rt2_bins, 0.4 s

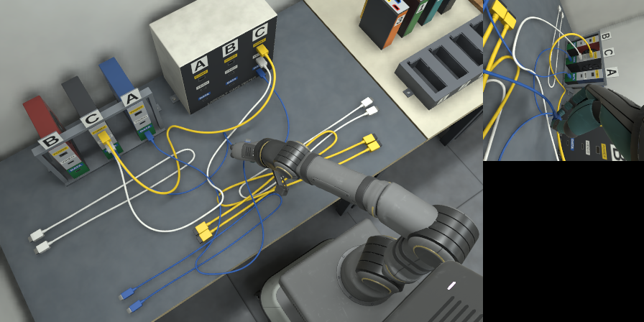R 458 102 108, 37 -31 -87, 67 74 2, 4, tips 13 27 104, 13 50 106, 6 38 53. Base. Camera 85 353 1127, 32 -21 -92, -54 -84 0

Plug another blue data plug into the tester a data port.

0 176 126 125 130 126 180 255 130 137 122 131 119 122 128 128 128 128 128 128
